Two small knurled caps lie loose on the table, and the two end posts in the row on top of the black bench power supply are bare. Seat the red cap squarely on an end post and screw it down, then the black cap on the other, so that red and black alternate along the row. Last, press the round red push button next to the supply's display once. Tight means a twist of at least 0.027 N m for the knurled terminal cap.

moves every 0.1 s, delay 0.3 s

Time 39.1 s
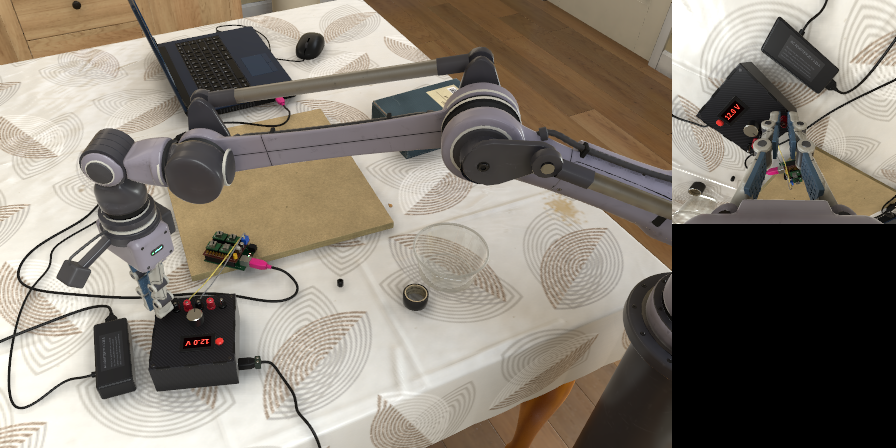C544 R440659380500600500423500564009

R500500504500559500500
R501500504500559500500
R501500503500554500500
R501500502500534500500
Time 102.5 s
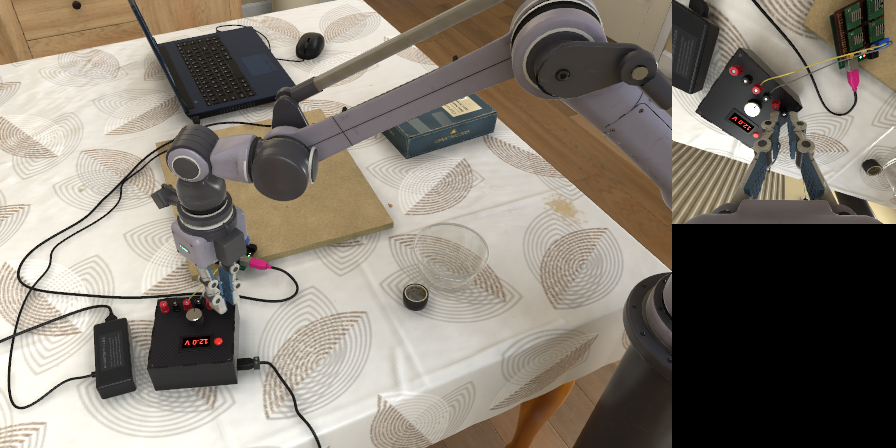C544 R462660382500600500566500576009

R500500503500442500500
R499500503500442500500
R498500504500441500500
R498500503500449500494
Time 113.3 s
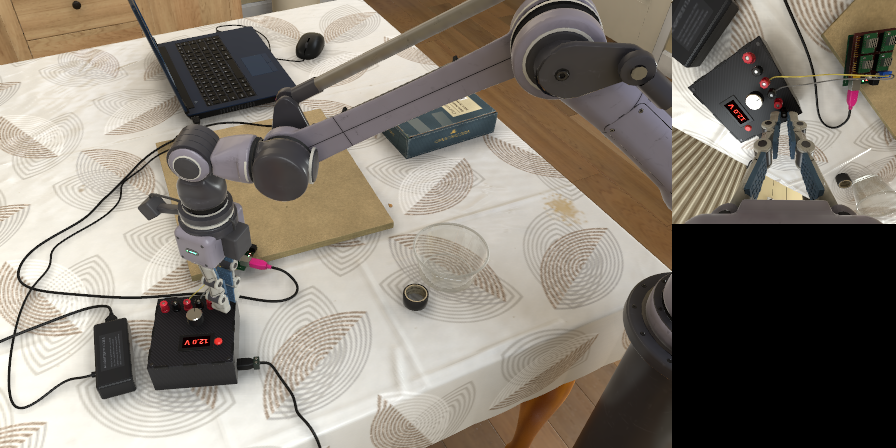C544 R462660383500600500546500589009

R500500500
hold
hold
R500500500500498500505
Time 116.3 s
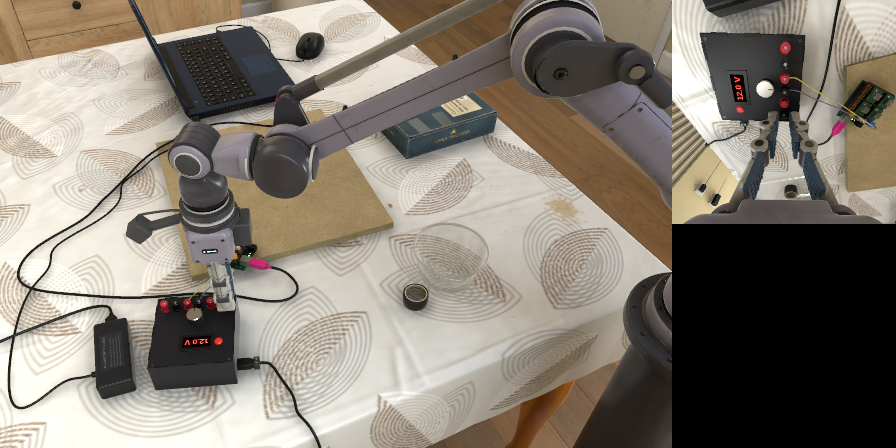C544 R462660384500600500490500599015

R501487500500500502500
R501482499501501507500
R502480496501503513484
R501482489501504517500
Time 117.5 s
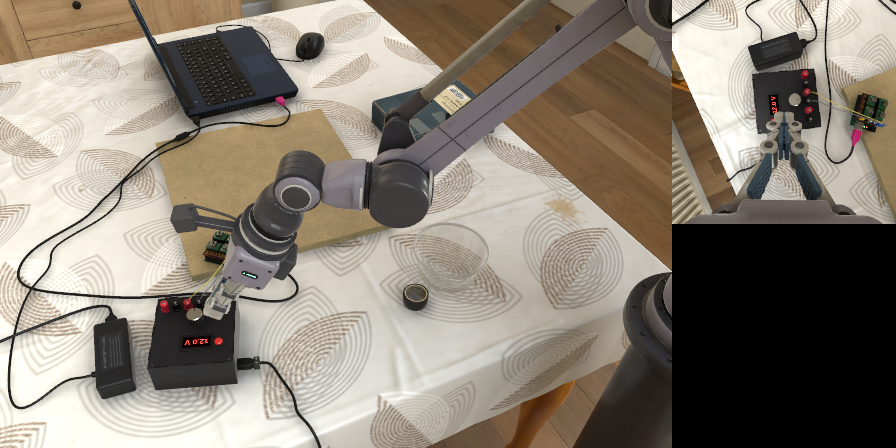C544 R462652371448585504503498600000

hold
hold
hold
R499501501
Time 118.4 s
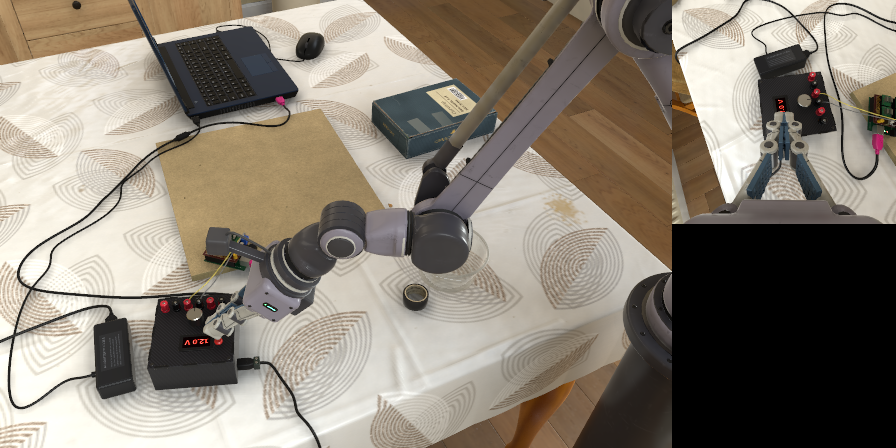C544 R462658368434575504507500600000

R500506500
R500506500
R500506500
R500500500
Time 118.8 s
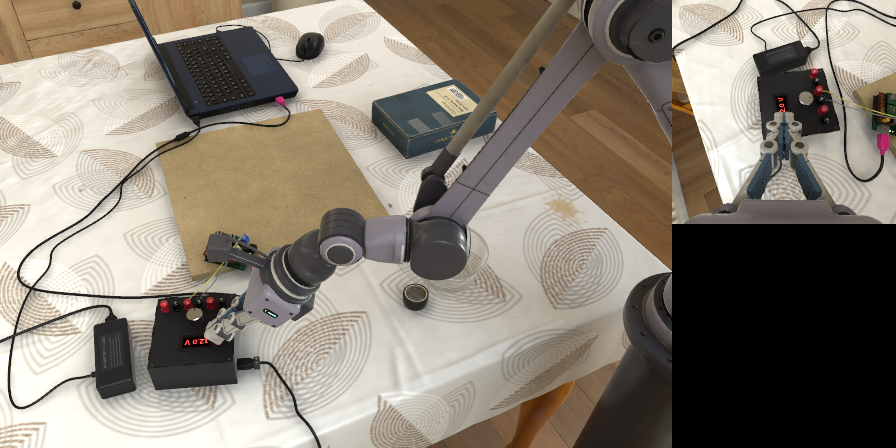C544 R462660368434575504507500600000

hold
hold
hold
hold
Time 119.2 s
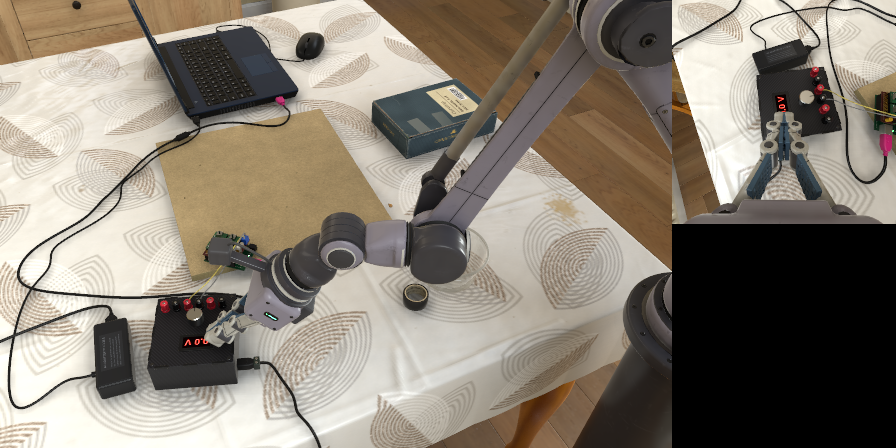C544 R462661368433574504507500600000

hold
R500495500
R500490500
R500492500
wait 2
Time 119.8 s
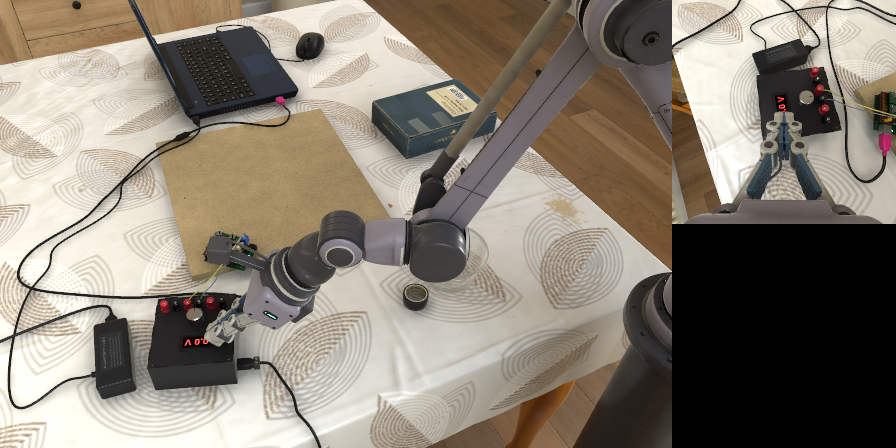C544 R462661368434575504507500600000

hold
R503483500500500500540
R507465499500500500540
R516454499500500500540
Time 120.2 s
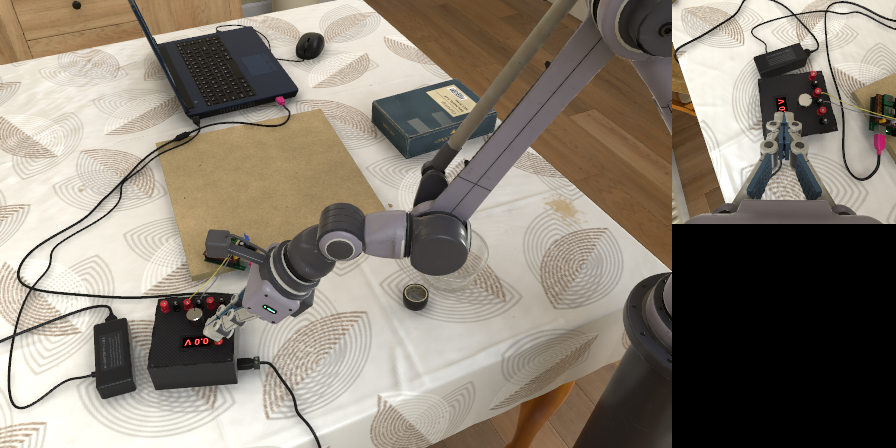C544 R462658368434575504507500600000

R521450498500500500540
R523454498500500500540
R521463498500500501540
R513479499500500501540
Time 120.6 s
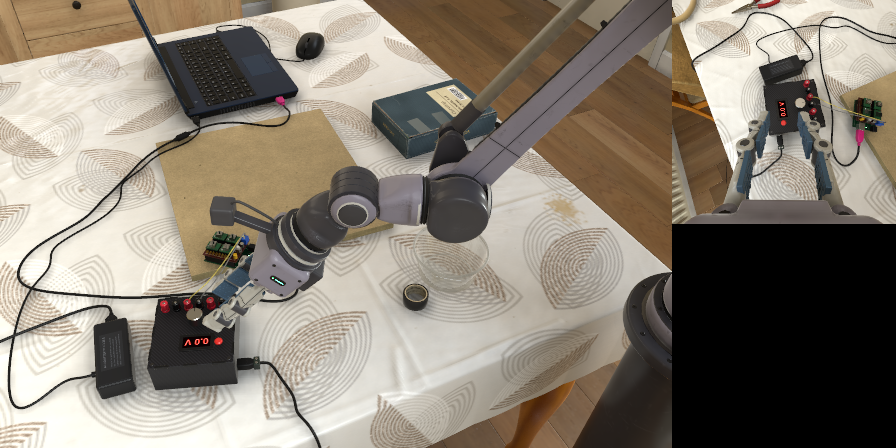C544 R467643368434575504507500600049

R504493500500500501519
hold
R500500500
hold
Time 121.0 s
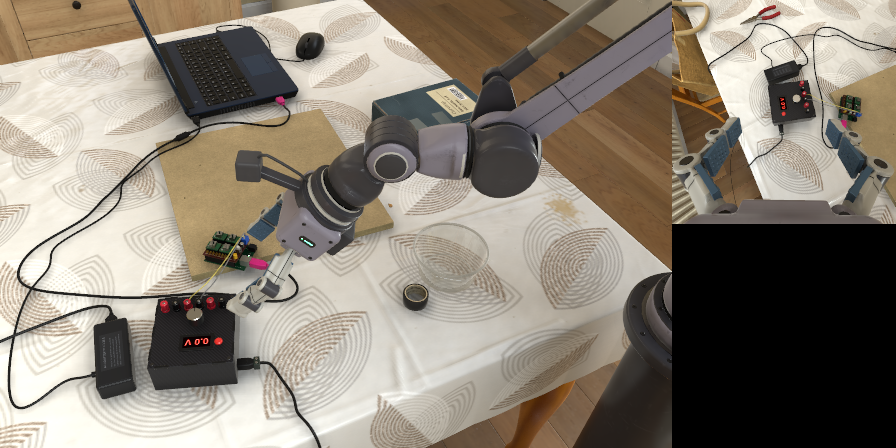C544 R474631367434575504507500600105

hold
hold
hold
hold
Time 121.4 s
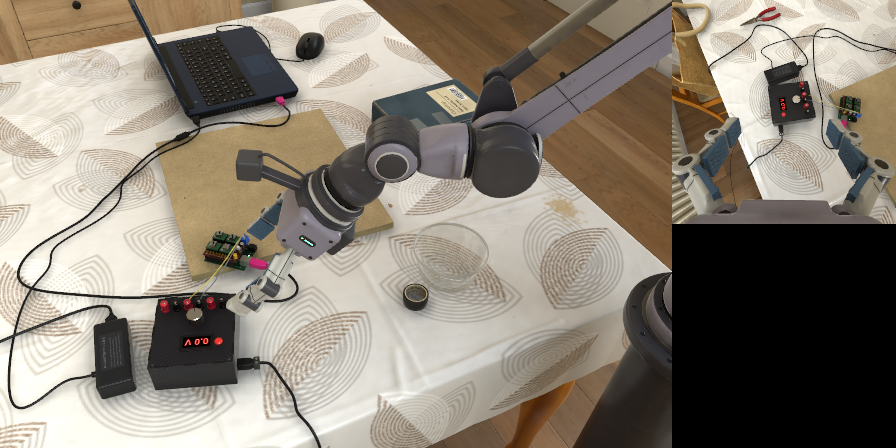C544 R474630367434575504507500600106

hold
hold
hold
hold
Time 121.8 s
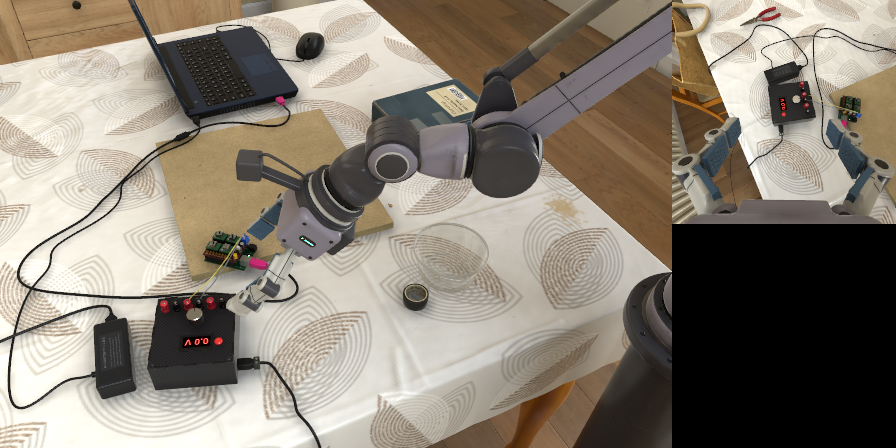C544 R474630367434575504507500600106

done
